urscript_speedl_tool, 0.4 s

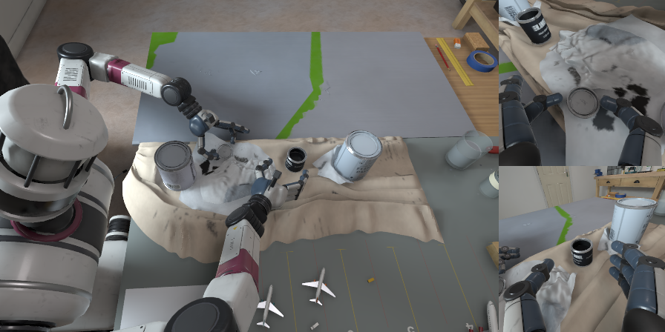R 129 744 453, 49 29 82, 86 0 -51, 88, tips 0 -54 145, 23 53 147, 0 52 147, -23 52 147. L -49 817 576, 63 62 -47, -69 17 -70, 54, tips 0 36 133, 23 -90 138, 0 -36 136, -23 -94 137. Camera 841, 3 85 53, 100 -4 0

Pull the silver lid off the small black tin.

speedl(in_tool([0.000, 0.000, 0.000, 0.00, 0.00, 0.00]), a=5) # right
rq_move(77) # right
set_thumb([0.000, 0.000, 0.000]) # right
set_index([0.000, 0.000, 0.000]) # right
set_middle([0.000, 0.000, 0.000]) # right
set_ring([0.000, 0.000, 0.000]) # right
speedl(in_tool([0.004, -0.001, -0.003, 0.00, 0.00, 0.00]), a=5) # left
rq_move(123) # left
set_thumb([0.000, 0.018, 0.022]) # left
set_index([0.000, -0.022, -0.017]) # left
set_middle([0.000, -0.013, 0.017]) # left
set_ring([0.000, -0.004, -0.002]) # left
